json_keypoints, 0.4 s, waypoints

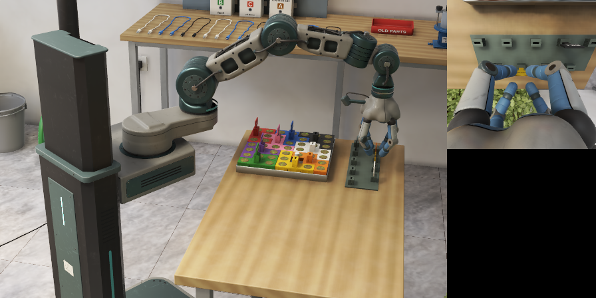R 545 -424 877, 0 0 -100, 98 -18 0, 31, tips 0 -25 158, 24 0 157, 0 25 157, -25 0 158. Base. Camera -1010 -1463 1740, 61 66 -43, 73 -68 1
{"arm": {"points": [544.6, -423.3, 996.6, 520.0, -419.2, 876.5, 570.0, -428.5, 876.8], "thumb": [0.0, -25.0, 157.6], "index": [24.4, 0.0, 157.5], "middle": [0.0, 24.9, 157.4], "ring": [-24.9, 0.0, 157.8]}, "base": [0.0, 0.0, 0.000]}

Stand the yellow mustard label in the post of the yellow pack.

{"arm": {"points": [544.4, -423.9, 981.0, 525.8, -420.9, 860.9, 564.0, -428.1, 861.1], "thumb": [0.0, -17.9, 157.7], "index": [18.4, 0.0, 157.5], "middle": [0.0, 19.9, 157.4], "ring": [-17.8, 0.0, 157.9]}}
